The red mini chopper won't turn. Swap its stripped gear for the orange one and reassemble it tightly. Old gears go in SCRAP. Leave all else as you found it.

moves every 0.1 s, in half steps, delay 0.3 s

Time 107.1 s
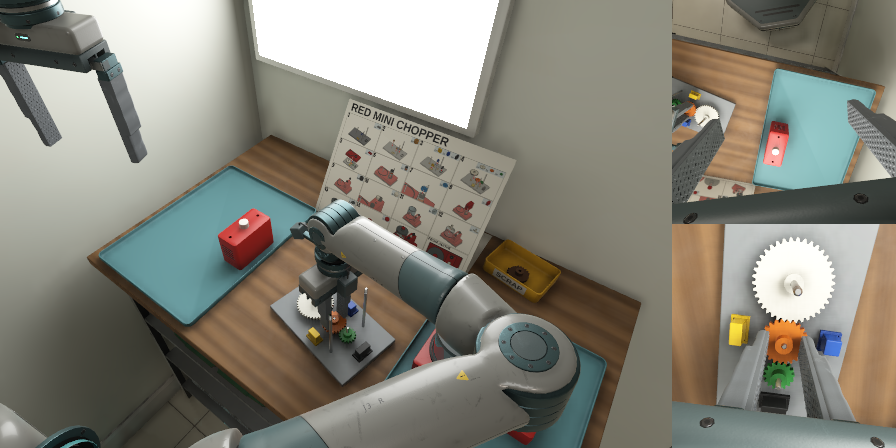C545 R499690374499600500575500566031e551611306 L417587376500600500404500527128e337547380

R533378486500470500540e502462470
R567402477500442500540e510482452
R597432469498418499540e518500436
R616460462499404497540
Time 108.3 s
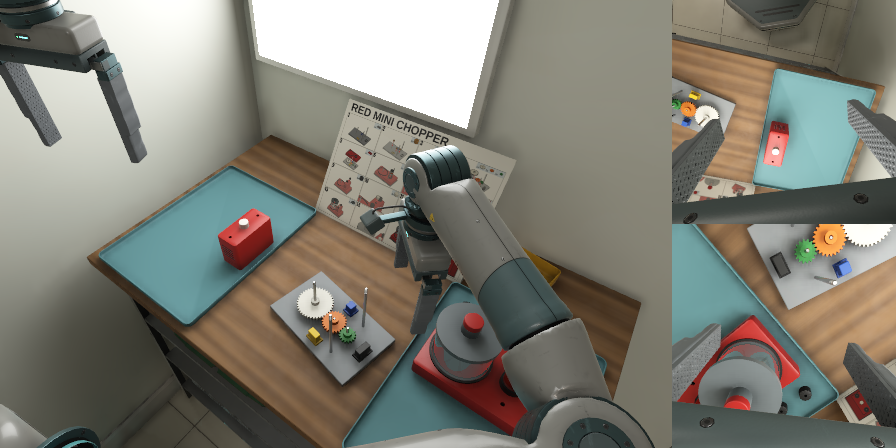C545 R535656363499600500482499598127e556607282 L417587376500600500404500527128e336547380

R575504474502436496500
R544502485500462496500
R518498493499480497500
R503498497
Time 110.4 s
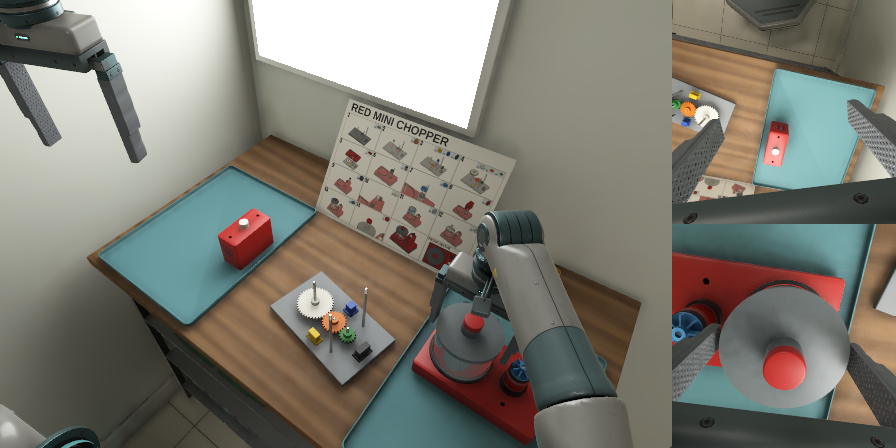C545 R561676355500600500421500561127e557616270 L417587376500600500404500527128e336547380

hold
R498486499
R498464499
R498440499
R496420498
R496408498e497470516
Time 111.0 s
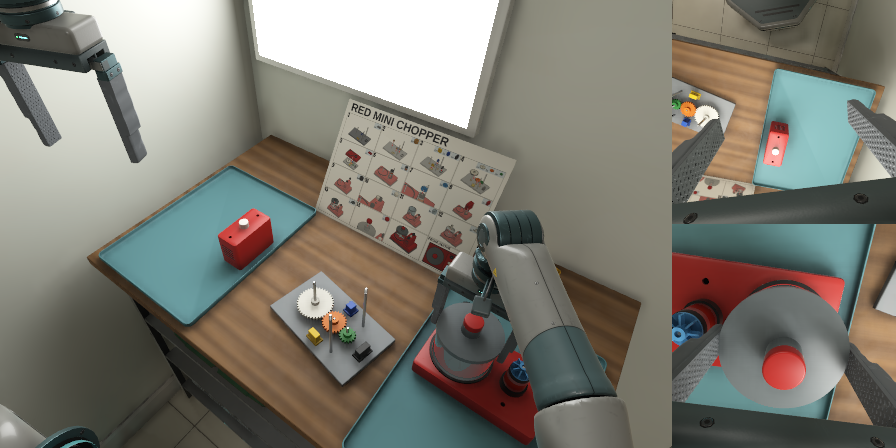C545 R561676355500600500421500561118e557616270 L417587376500600500404500527128e336547380

R496408498
R494406499
R486406502
R466406513499502497500
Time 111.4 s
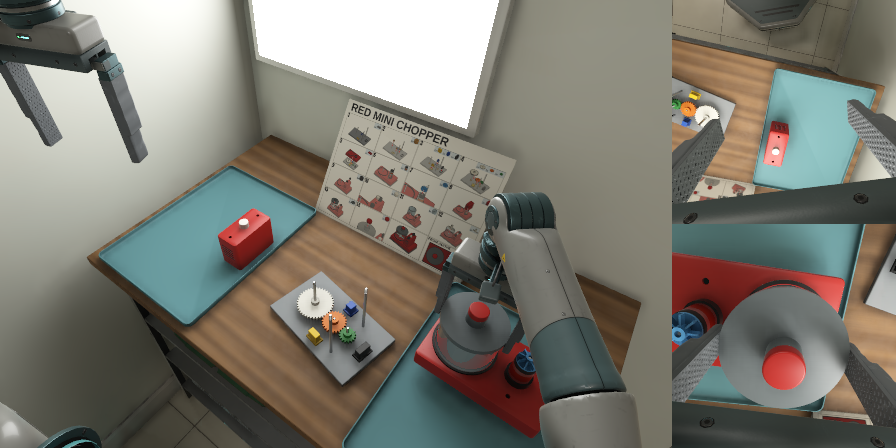C545 R561667355499600501421499561118e557614271 L417587376500600500404500527128e336547380

R439412523499504497500
R416422532499506497500
R400436539499508497500
R392448542499508497500e487460560
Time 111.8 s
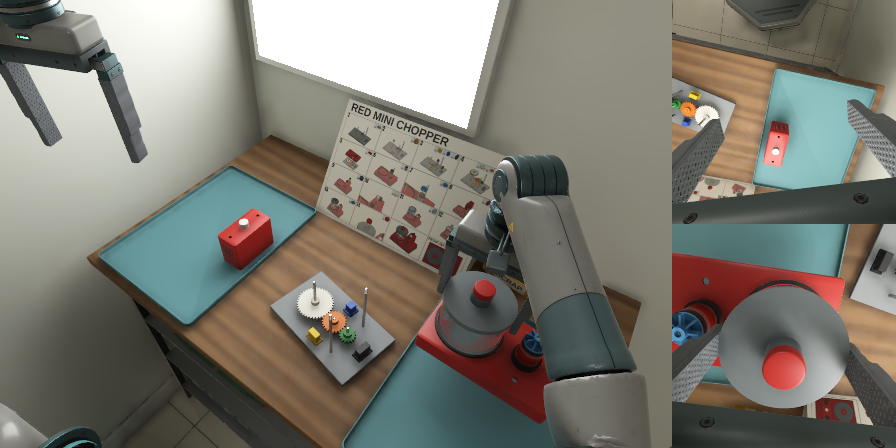C545 R559651356499600500421499561118e556609274 L417587376500600500404500527128e336547380

R388460544501508498500e484460565
R386466545500508500500e481460568
R384472545498508499500e478464573
R383474546498508499500e474462578
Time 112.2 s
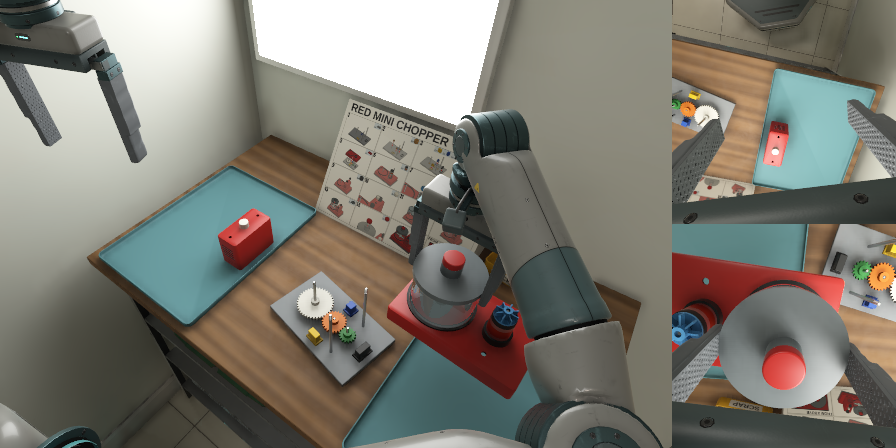C545 R544640362500600500424500565118e555603283 L417587376500600500404500527128e336547380

R383476546499508497500e471464579
R383478546499508497500e466460581
R384478545499508497500e462460581
R384480545500508500500e456460583
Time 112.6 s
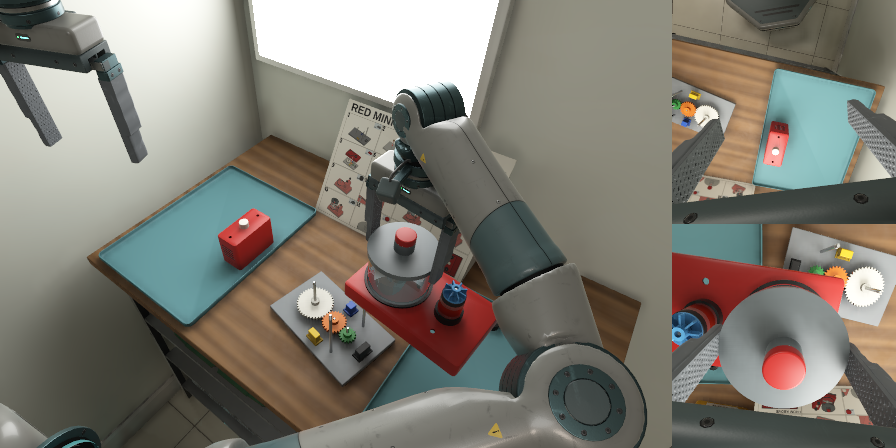C545 R525636370499600500427499569118e552597294 L417587376500600500404500527128e336547380

R386484545500508500500e454464583
R396496541500508500500e457474577
R413512533499506497500e464486567
R437526522499504497500e476500549
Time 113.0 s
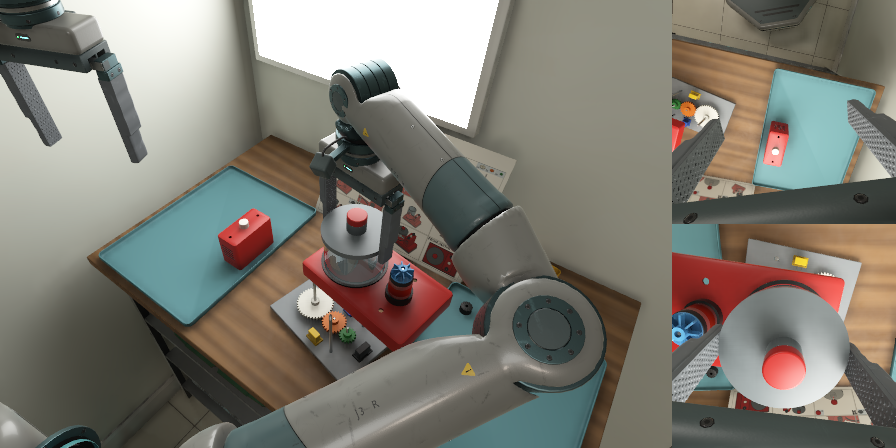C545 R509634377500600501431500572118e546590307 L417587376500600500404500527128e336547380

R465532511e486506531
R483526503
R495514498
R498502499498500499500
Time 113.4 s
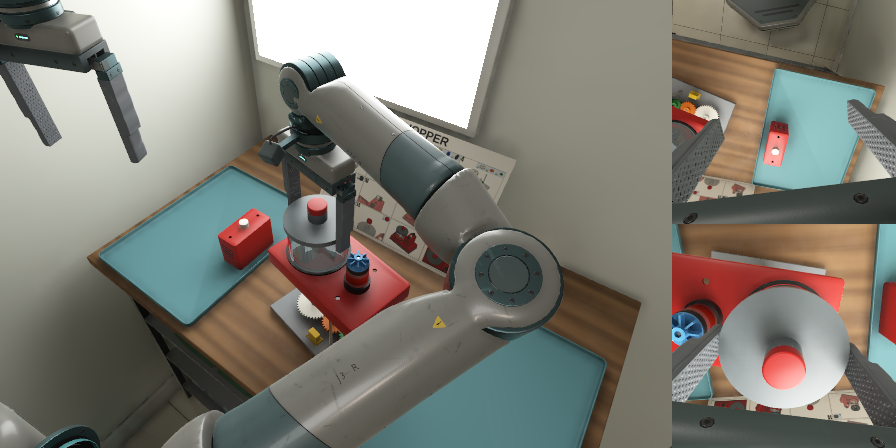C545 R491635385500600501434499575118e540587317 L417587376500600500404500527128e337547380

hold
hold
R497494497497500497500
hold
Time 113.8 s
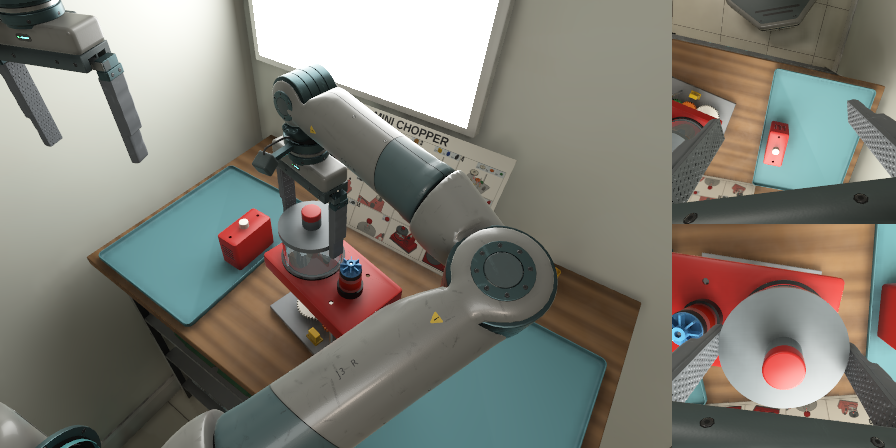C545 R490639386500600501434499575118e540589319 L417587376500600500404500527128e337547380

hold
hold
hold
R497498497
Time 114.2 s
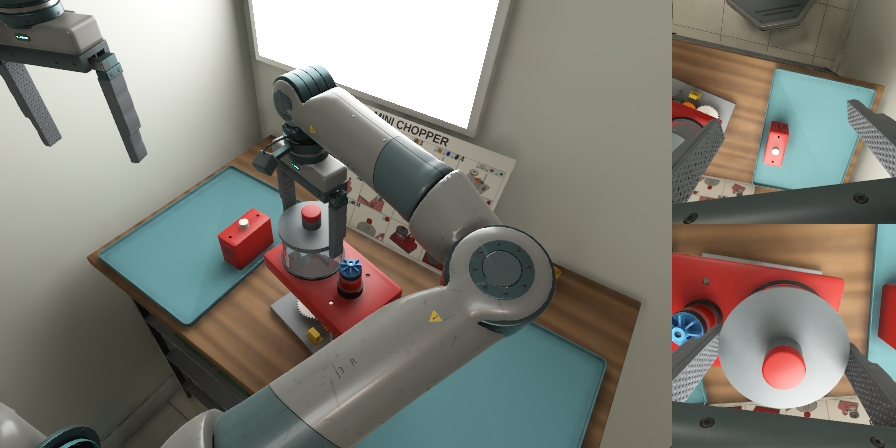C545 R490639386500600501434500575118e540589319 L417587376500600500404500527128e337547380

R497502497
R495506496
R495508496496500498500
R495508496
R497510497
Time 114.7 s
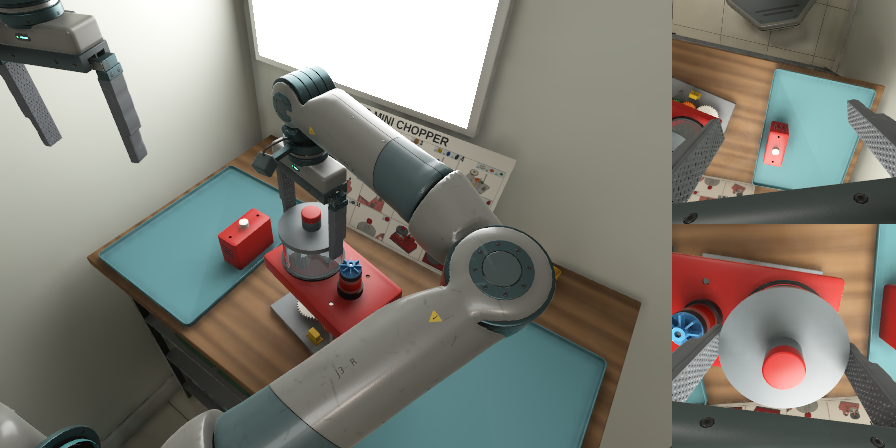C545 R490640386500600501434500575118e540589319 L417587376500600500404500527128e337547380

R497508497
R497508497
R497508497
R497508497
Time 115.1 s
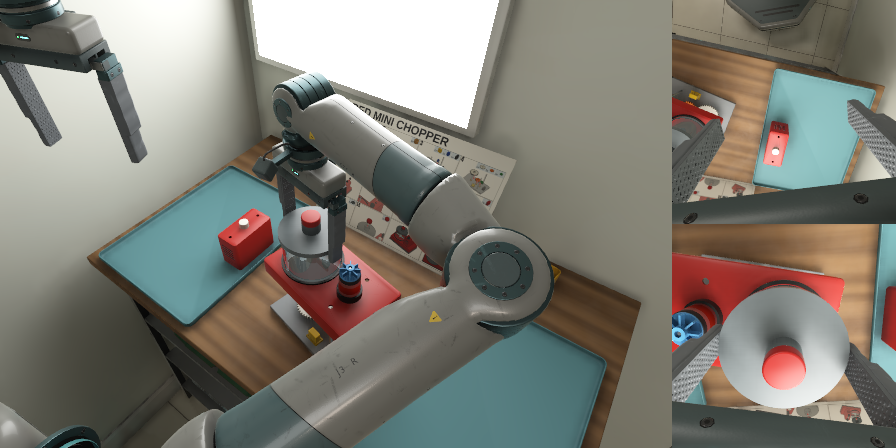C545 R489642385500600500434500575118e540590319 L417587376500600500404500527128e337547380

R496508498
R496508498
R496508498
R497510497
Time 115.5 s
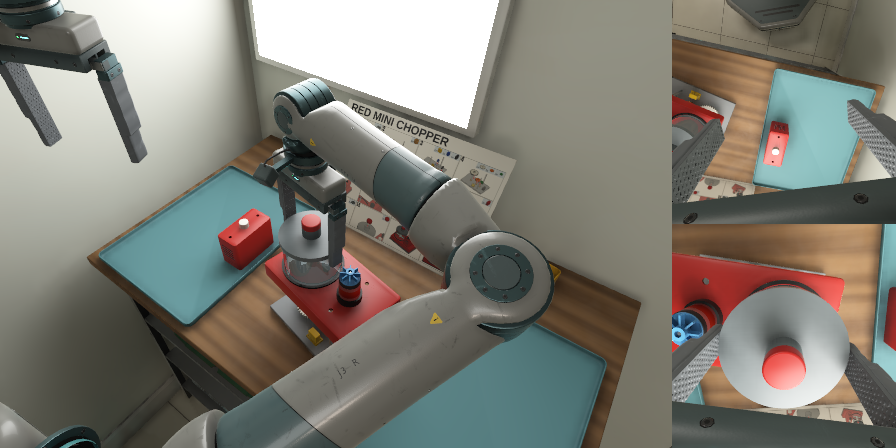C545 R489645385500600500434500575118e541591319 L417587376500600500404500527128e337547380

R497510497
R497508497
R497508497
R497508497
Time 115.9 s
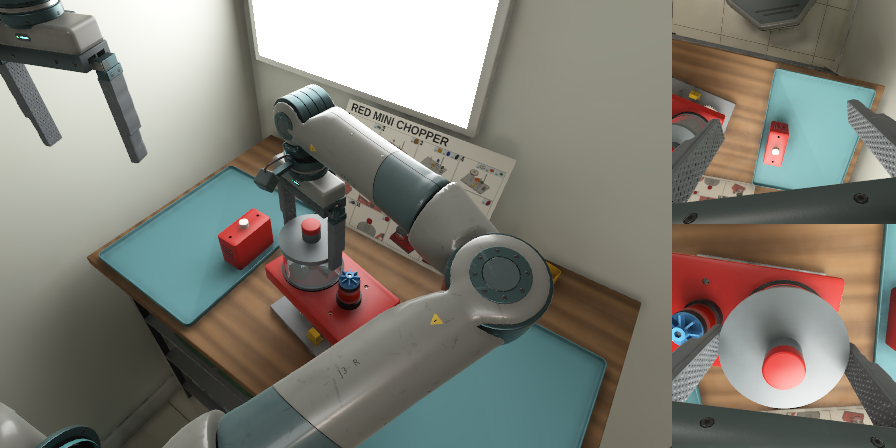C545 R489647385500600500434500575118e541593320 L417587376500600500404500527128e337547380

R497508497
R499508497
hold
hold
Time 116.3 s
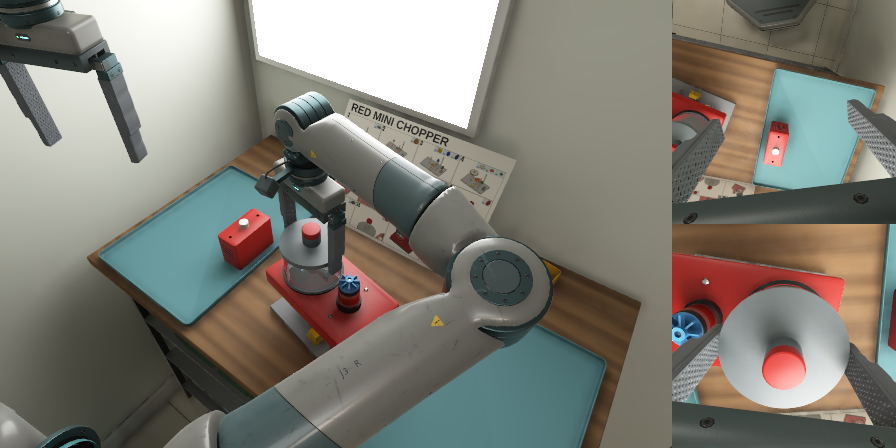C545 R489650385500600500434500575118e541594320 L417587376500600500404500527128e337547380

hold
R496494498
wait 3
R497516497
R497538497499502497500e503514503
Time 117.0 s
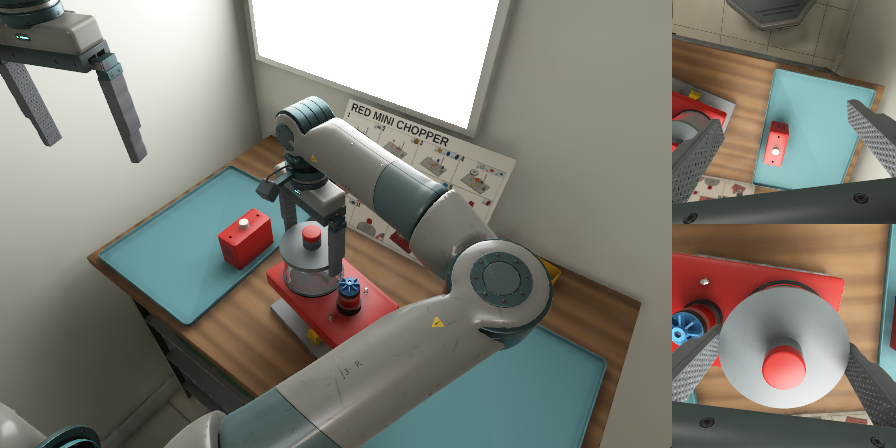C545 R489652385500600500434500575118e542595320 L417587376500600500404500527128e337547380

R497558497e507528503
R499566497e507530503
R498568499e506532507
R496568498e506534507
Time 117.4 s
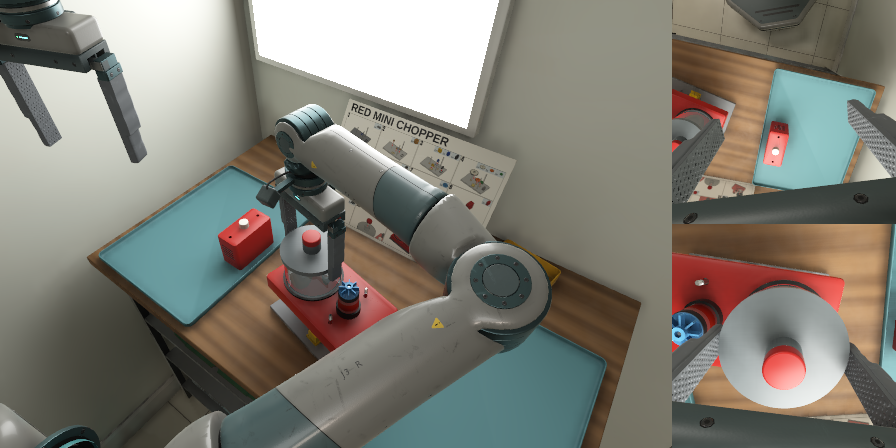C545 R489656385500600500435500576118e542596320 L417587376500600500404500527128e337547380

R496558498e503528508
R497544497e501520507
R497524497e499510506
Re498504504
